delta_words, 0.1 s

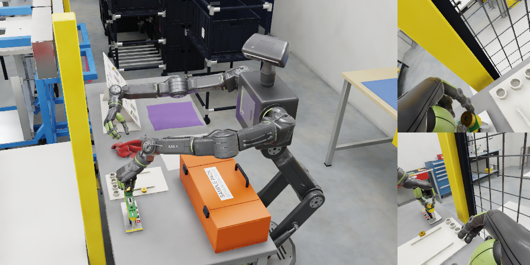R -309 1115 1653, 54 66 -52, -61 -12 -78, 40, tips 15 19 125, 24 74 125, 7 74 125, -10 40 66, -22 39 59. L -246 1161 1339, 0 100 1, 96 -1 29, 4, tips 3 -33 125, 27 -58 126, 7 -45 69, -10 -42 62, -21 -41 56. Base. Camera 1257, 2 55 83, 100 -3 0

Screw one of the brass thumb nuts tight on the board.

R right 0 open 1t500500500m500500500r500500500l500500499 L right 0 open 1t496501500i504498500m500500500r500500500l500500500 B500500500
